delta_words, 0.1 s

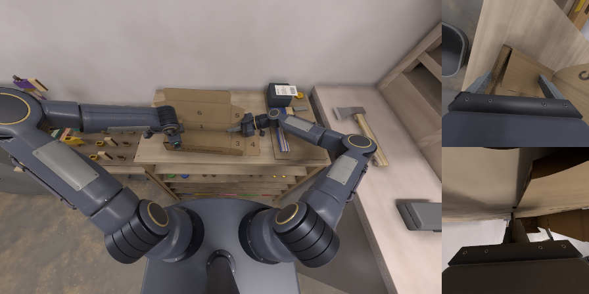R 46 666 491, -91 42 4, -5 0 -100, 3. L -206 617 413, -14 94 32, -30 -35 89, 103. Base. Head 1 60. Camera 693, 0 86 50, 100 0 0

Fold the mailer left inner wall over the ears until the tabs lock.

R left 3 down 1 near 2 ccw 1 close 3 L right 10 down 14 near 1 tipnear 9 tipright 4 close 7 B500500500
